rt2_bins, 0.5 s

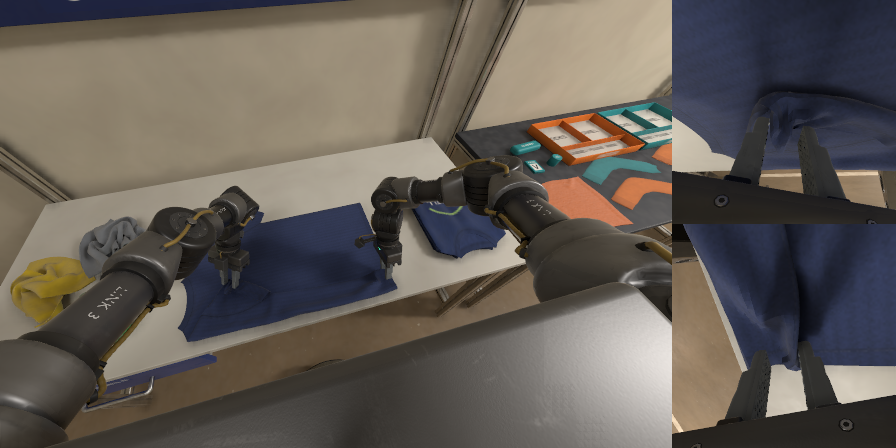R 410 -264 856, -35 0 -94, 94 1 -35, 26. L 496 235 866, -41 26 -87, -53 -85 0, 28. Base. Head -14 54. Camera 121 -19 1602, 57 -14 -81, -25 -97 0

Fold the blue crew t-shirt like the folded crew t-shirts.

0 142 128 130 128 94 128 149 129 128 130 118 113 128 178 128 128 128 128 128
